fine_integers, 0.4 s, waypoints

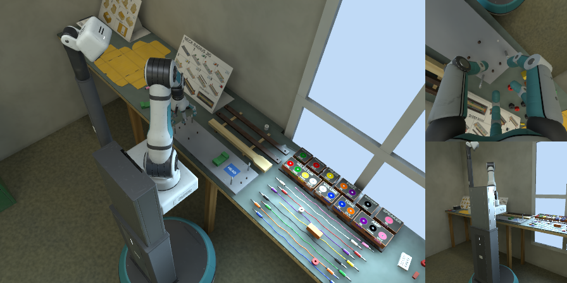R 396 303 141, 4 1 -100, 24 97 2, 60, tips 0 -37 147, 43 -14 147, 22 31 147, -23 31 147, -72 -23 147. Base. Camera -333 -663 1446, 44 44 -78, 73 -68 3
39582,30345,14112,3692,30782,264,5992,0,-3686,14661,4328,-1415,14652,2235,3119,14668,-2293,3111,14687,-7179,-2290,14687,0,0,0

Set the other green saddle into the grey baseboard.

39062,45585,13979,5587,30805,138,5991,0,-3692,14658,4356,-1435,14634,2234,3134,14662,-2286,3102,14693,-7210,-2290,14683,0,8,0
